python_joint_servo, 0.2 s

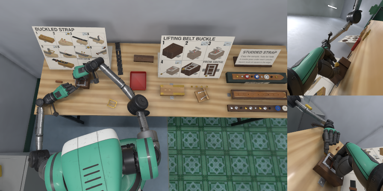R joints 86 1 -53 51 93 -72 -53, 601 136 65, -1 25 -97, -3 97 25, 0, tips 21 44 80, 17 50 125, 6 43 74, -10 40 66, -22 39 60. L joints 30 44 -12 93 134 -59 -103, 560 167 49, 49 -71 -50, 11 62 -78, 11, tips 15 -29 123, 15 -66 125, 7 -45 65, -10 -41 58, -22 -41 53. Torso joints 169. Base. Camera 121 -187 1149, 28 -5 -96, -16 -99 1
right.servo_j([1.495, 0.009, -0.924, 0.889, 1.622, -1.263, -0.928])
right.gripper.move(0.000)
right.move_thumb(0.021, 0.044, 0.080)
right.move_index(0.017, 0.050, 0.125)
right.move_middle(0.006, 0.043, 0.074)
right.move_ring(-0.010, 0.040, 0.066)
right.move_little(-0.022, 0.039, 0.060)
left.servo_j([0.520, 0.760, -0.213, 1.626, 2.347, -1.036, -1.794])
left.gripper.move(0.011)
left.move_thumb(0.015, -0.029, 0.123)
left.move_index(0.015, -0.066, 0.125)
left.move_middle(0.007, -0.045, 0.065)
left.move_ring(-0.010, -0.041, 0.058)
left.move_little(-0.022, -0.041, 0.053)
torso.move(0.169)
base.move(0.000, 0.000, 0.000)

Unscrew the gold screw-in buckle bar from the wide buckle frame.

right.servo_j([1.495, 0.007, -0.924, 0.882, 1.621, -1.262, -0.933])
right.move_index(0.016, 0.053, 0.125)
right.move_middle(0.006, 0.043, 0.075)
right.move_ring(-0.009, 0.040, 0.066)
right.move_little(-0.022, 0.038, 0.060)
left.servo_j([0.526, 0.766, -0.218, 1.630, 2.338, -1.032, -1.789])
left.gripper.move(0.013)
left.move_thumb(0.015, -0.028, 0.124)
left.move_index(0.015, -0.067, 0.125)
left.move_middle(0.007, -0.043, 0.069)
left.move_ring(-0.010, -0.040, 0.062)
left.move_little(-0.021, -0.039, 0.056)
